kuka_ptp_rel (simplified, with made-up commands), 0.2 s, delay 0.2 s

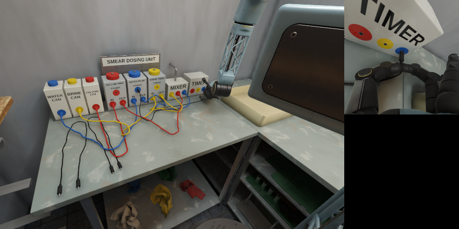R joints 40 86 3 91 2 -58 45, 689 -506 841, 66 -57 -49, -24 -78 58, 0, tips 0 -11 157, 30 119 162, 0 6 158, -30 119 162. Torso joints 804. Camera 119 391 1332, 59 -58 -56, -67 -74 7

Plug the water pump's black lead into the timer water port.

PTP_REL {A1 -0.07, A2 -0.09, A3 0.03, A4 -0.21, A5 0.11, A6 0.31, A7 -0.06}
SET_thumb({thumb_x 0.0, thumb_y -4.0, thumb_z 3.1})
SET_middle({middle_x 0.0, middle_y 7.1, middle_z 5.6})
SET_ring({ring_x 0.0, ring_y -1.3, ring_z 0.9})
